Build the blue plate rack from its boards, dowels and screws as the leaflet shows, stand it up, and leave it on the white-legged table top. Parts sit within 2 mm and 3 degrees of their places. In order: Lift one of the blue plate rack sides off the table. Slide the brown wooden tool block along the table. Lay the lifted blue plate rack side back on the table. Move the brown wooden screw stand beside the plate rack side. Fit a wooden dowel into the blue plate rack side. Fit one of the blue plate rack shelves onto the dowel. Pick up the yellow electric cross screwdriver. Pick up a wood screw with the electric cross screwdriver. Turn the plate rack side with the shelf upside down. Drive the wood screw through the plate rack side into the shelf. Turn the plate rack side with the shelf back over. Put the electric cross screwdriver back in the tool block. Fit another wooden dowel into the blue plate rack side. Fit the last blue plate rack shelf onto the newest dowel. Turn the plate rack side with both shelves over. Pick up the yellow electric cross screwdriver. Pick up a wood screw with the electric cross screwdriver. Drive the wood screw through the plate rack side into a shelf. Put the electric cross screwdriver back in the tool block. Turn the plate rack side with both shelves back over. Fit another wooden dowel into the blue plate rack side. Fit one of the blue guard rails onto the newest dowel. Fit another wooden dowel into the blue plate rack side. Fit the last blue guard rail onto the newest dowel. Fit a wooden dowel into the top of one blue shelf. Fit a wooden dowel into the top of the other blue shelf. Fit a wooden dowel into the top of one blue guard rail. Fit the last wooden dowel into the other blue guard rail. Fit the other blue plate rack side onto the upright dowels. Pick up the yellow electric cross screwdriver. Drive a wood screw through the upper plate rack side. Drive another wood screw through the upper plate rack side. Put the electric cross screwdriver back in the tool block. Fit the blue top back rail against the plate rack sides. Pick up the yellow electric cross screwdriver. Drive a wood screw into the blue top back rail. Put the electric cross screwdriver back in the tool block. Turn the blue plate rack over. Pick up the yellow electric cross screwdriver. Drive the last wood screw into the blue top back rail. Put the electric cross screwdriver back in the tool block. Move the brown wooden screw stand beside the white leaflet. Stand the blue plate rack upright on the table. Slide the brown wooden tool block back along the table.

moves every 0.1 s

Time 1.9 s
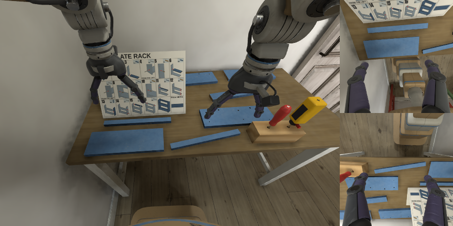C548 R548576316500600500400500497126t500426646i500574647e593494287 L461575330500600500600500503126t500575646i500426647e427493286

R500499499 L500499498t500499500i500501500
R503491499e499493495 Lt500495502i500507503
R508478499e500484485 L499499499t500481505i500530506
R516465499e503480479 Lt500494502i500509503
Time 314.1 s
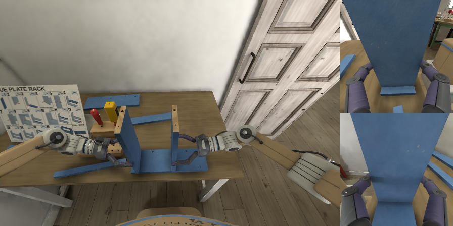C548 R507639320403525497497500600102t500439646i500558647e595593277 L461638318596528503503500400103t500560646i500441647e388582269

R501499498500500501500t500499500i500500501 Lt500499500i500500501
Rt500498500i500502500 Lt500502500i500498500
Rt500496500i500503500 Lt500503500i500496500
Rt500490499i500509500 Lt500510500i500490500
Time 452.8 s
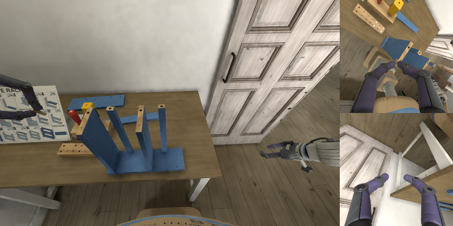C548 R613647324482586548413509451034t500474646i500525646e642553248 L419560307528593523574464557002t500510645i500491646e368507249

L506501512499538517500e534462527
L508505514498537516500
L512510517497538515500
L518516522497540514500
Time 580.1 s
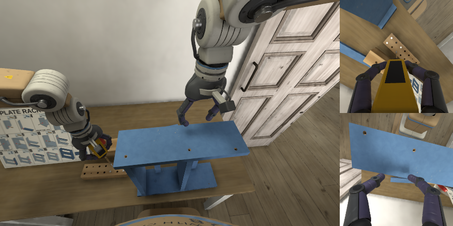C548 R521576311500600500404500472052t500465646i500534647e571491290 L434626311501600500436500423035t500525645i500474646e392530290

hold
hold
L501486499
L500475498
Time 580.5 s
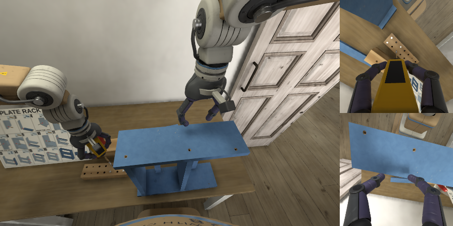C548 R521576311500600500404500472052t500465646i500534647e572491290 L434624311501600499436500423035t500525645i500474646e392528290

L492469494
L483467489e482480482
L473462486e477477474
L466455485e476471466
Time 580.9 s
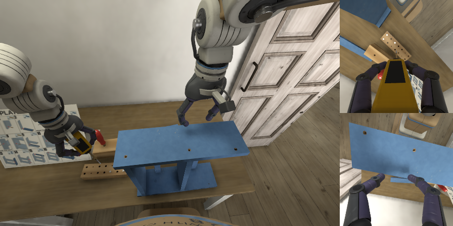C548 R521576311500600500404500472052t500465646i500534647e571492290 L425607306501600500436501423035t500525645i500474646e384519281

L465453485e478470462
L467454484e482473462
L480463480e488481470
L495476478e494487480
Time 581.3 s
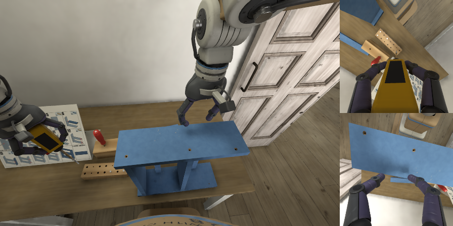C548 R521576311500600500404500472052t500465646i500534647e572492291 L414591299501600500436501423035t500525645i500474646e375509265

L513497483e503493499
L523512490e511498515
L518511495e509500515
L508503498e503500506
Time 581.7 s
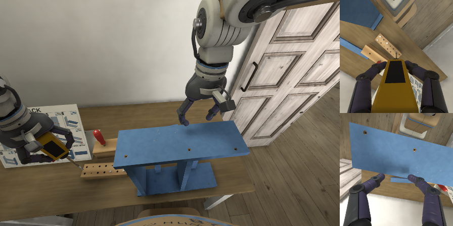C548 R521576311500600500404500472052t500465646i500534647e571492290 L420595296500600499436500423035t500525645i500474646e377507267

hold
hold
hold
R502495499e500501504 L501493499e498504503
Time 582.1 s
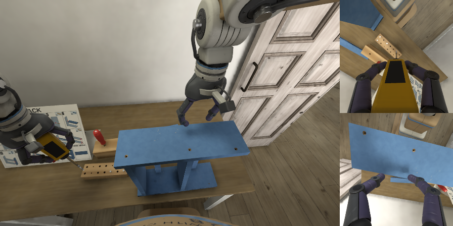C548 R521576311500600500404500472052t500465646i500534647e572492290 L420595296501600499436500423035t500525645i500474646e378507267

R502488499e500500508 L501486500e495505505
R501480499e500496510 L501480499e494502506
R501475498e499491509 L501475498e496497506
R501472498e498488507 L501471498e498489504
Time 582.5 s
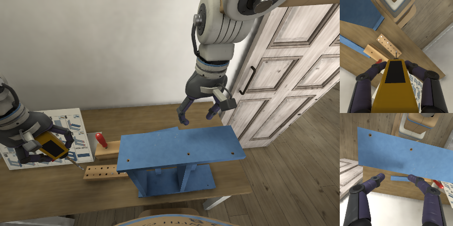C548 R521574311500600500404500472052t500465646i500534647e573497293 L420593296501600499436500423035t500525645i500474646e375516269

R502475498e498488506 L502473498e500483502
R502480498e498488505 L502478499e501481502
R501481499e497487504 L502480499e501481502
R501480499e497484503 L501478499e501480501
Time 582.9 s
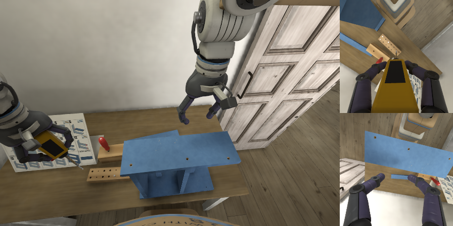C548 R521574311500600500404500472052t500465646i500534647e573500296 L420593296501600499436500423035t500525645i500474646e375516269

R501479498e498482501 L501477499e501480501
R502479498e498481501 L501478499e501480501
R502482498e498483502 L502481498e501481502
R502487498e498486503 L502485498e500484502
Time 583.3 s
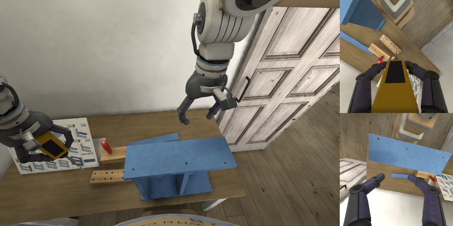C548 R521574311500600500404500472052t500465646i500534647e573500296 L420593296501600499436500423035t500525645i500474646e375515269

hold
hold
hold
hold
hold
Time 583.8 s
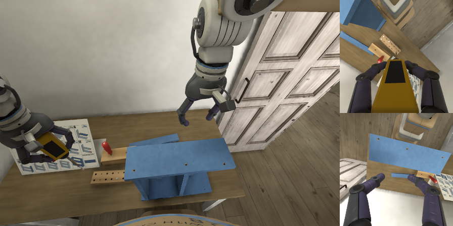C548 R521576311500600500404500472052t500465646i500534647e573500296 L420594296501600499436500423035t500525645i500474646e375516269

B499499499
B492495490
B480488475
B468481460
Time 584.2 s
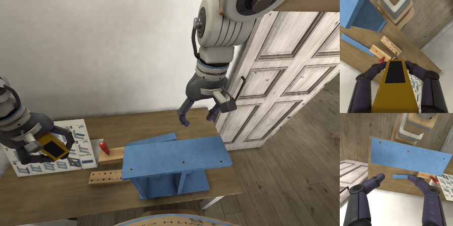C549 R522576310500600500404500472052t500465646i500534647e575500294 L421595295501600499436500423035t500525645i500474646e377516268

B459475447
R505498494 B454472441
B453473442
B457475447
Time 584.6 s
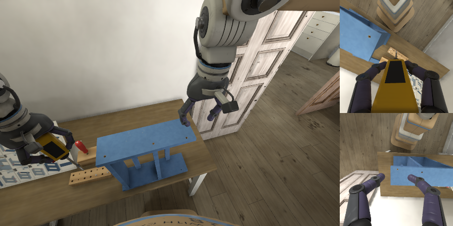C548 R521575311499600500404499472052t500465646i500534647e572500297 L420594295500600500436500423035t500525645i500474646e373516270

B465479456
B477485470
B490493487
hold
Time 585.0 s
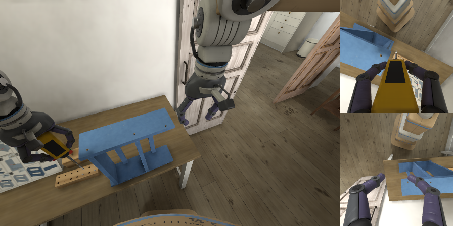C548 R521575312500600500404500472052t500465646i500534647e571501298 L419594297501600499436500423035t500525645i500474646e374516272

hold
hold
hold
hold
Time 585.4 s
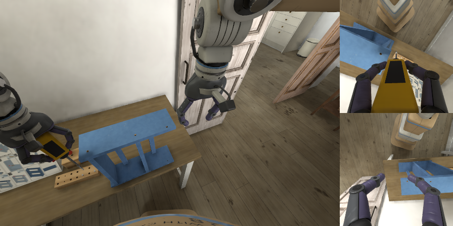C548 R521575311500600500404500472052t500465646i500534647e573500296 L420595296501600499436500423035t500525645i500474646e376516269

hold
hold
hold
hold
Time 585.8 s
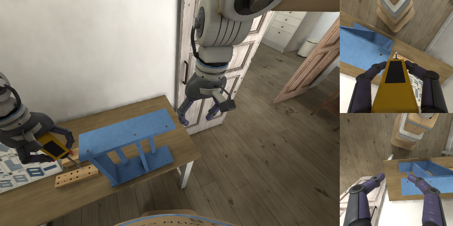C548 R521575311500600500404500472052t500465646i500534647e572500297 L420594296501600499436500423035t500525645i500474646e375516270

L499482501500505500500
L497465503500511500500
L492453504500513500500
L486447504500513500500
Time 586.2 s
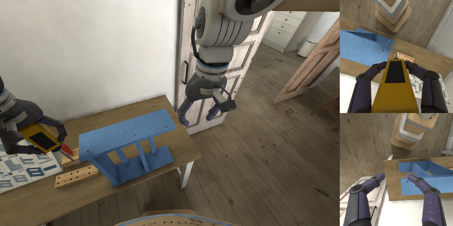C548 R521575311500600500404500472052t500465646i500534647e573500296 L417583297501600499427500432035t500525645i500474646e376507265

L485443506500515500500
L492446507500516501500e524455479
L515467508501517501500e531462494
L538492509501517501500e531477512
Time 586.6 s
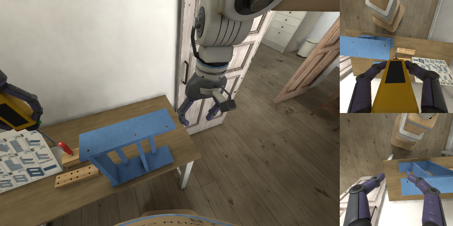C548 R521575311500600500404500472052t500465646i500534647e573500297 L414563300501600499415501448035t500525645i500474646e385490256

L543507507500512501500e524491521
L535513504500507500500e516500521
L519510500500503499500e507502513
L507503498
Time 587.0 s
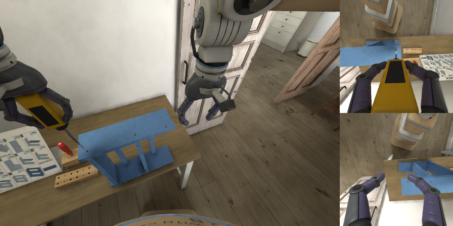C548 R521576311500600500404500472052t500465646i500534647e572500296 L429568303500600498407499462035t500525645i500474646e391487263

hold
hold
hold
L502498499
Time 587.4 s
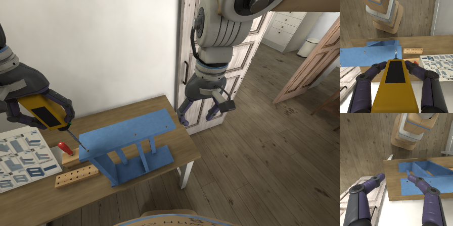C548 R521576311500600500404500472052t500465646i500534647e573500297 L430568303501600499407500462035t500525645i500474646e392488264

L502498499
L502498499
L502498498
hold
hold
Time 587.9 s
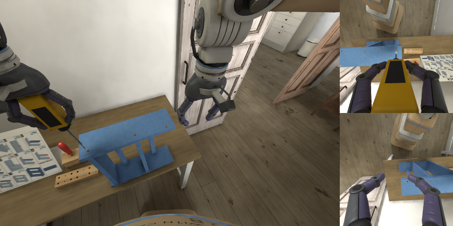C548 R521576311500600500404500472052t500465646i500534647e572500297 L430568303501600499407500462035t500525645i500474646e392488264

hold
L501500498
L500502498
hold
hold
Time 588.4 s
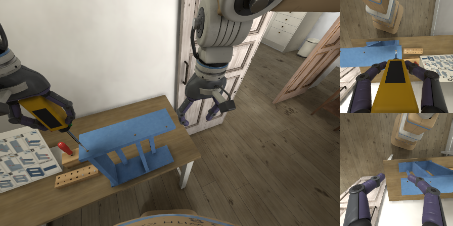C548 R521576311500600500404500472052t500465646i500534647e572500297 L429569303501600499408500462035t500525645i500474646e391488264

L502498498
hold
hold
L502500498
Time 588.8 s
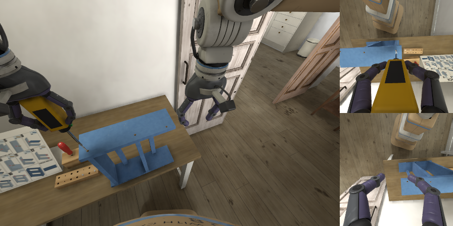C548 R521576311500600500404500472052t500465646i500534647e572500297 L429569303501600499408500462035t500525645i500474646e391489264

L502503498501500499500
L501505498
L501505498
L502506498
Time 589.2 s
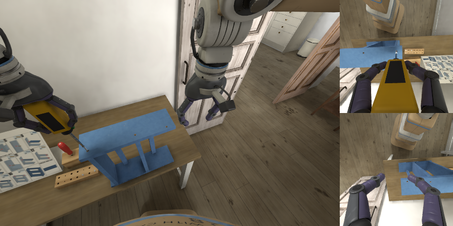C548 R521576311500600500404500472052t500465646i500534647e572500297 L430573303502600499407501462035t500525645i500474646e390490265

L502506498
L502506498
L501504499
L501503499
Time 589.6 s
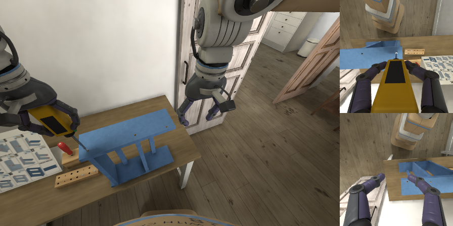C548 R521576311500600500404500472052t500465646i500534647e572500297 L430575303502600499408501462035t500525645i500474646e389492266

L501504499
L501505499
L501506499t500463481i500552466
L501506499
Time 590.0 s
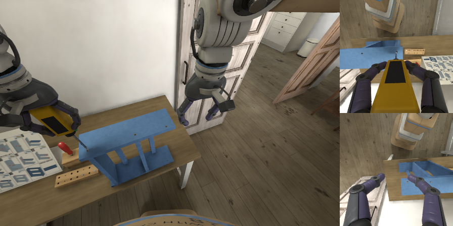C548 R521576312500600500404500472052t500465646i500534647e572500297 L429576303502600500408501462034t500525645i500474645e389492267

hold
Lt500462480i500552468
hold
hold
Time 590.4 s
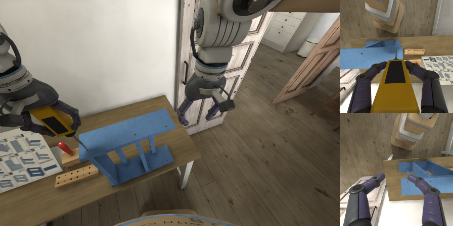C548 R521576312500600500404500472052t500465646i500534647e572500297 L430576303501600500408501462034t500525645i500474645e389492267

hold
hold
hold
hold
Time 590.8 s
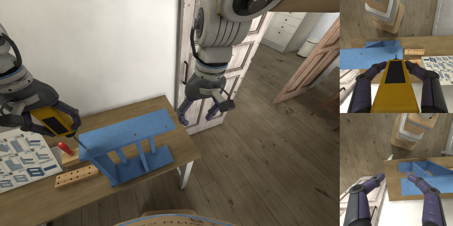C548 R521576312500600500404500472052t500465646i500534647e572500297 L430576303501600499408501462034t500525645i500474646e389492267

hold
hold
hold
hold
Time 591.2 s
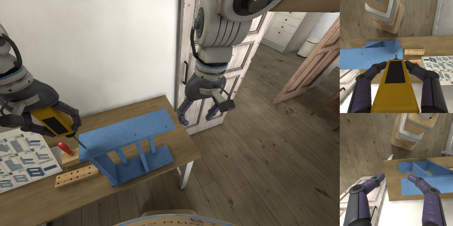C548 R521576312500600500404500472052t500465646i500534647e572500297 L430577303501600499408501462034t500525645i500474646e389492267

hold
hold
hold
hold
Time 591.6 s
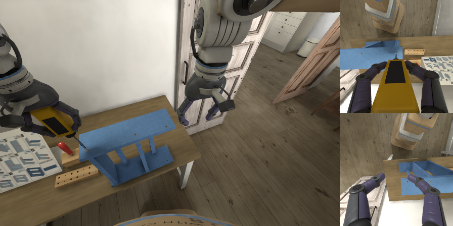C548 R521576312500600500404500472052t500465646i500534647e572500297 L430577303501600499408501461034t500525645i500474646e389492267

hold
hold
hold
hold
